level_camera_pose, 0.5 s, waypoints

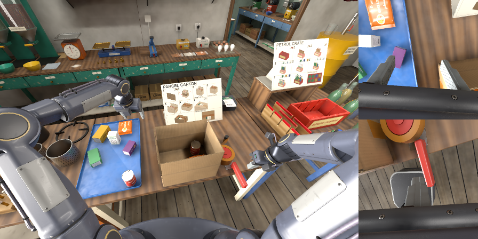R 325 621 318, -26 95 17, 96 26 0, 0. L -230 513 535, 2 97 25, 100 -2 -2, 79. Base. Head 0 45. Camera 1593, 0 71 71, 100 0 0
R581655329474595517596526500000 L443628384502597525600498498079 B500500500 E500500

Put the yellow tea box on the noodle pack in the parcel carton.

R581655329474595517597526500000 L401649393505596528599499488079
